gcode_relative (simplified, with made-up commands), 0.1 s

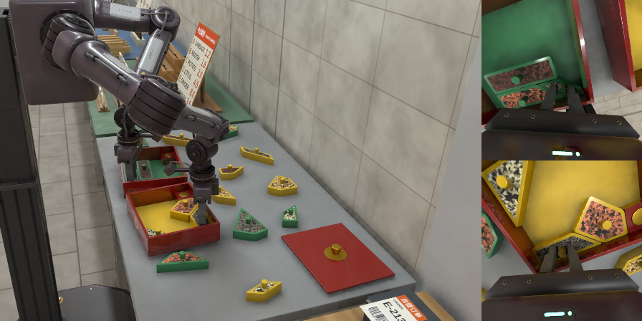R 369 -272 49, 0 0 -100, 25 97 0, 22. L 216 7 50, 0 1 -100, -41 -91 -1, 22. Base. Camera 62 -1381 795, 31 84 -44, 94 -33 4

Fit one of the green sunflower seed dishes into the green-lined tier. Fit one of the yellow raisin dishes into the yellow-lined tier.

T1 G91 G1 X0.4 Y0.1 Z1.7
T2 G91 G1 X0.6 Y0.2 Z1.5 A0.0 B0.0 C0.0 S28.5
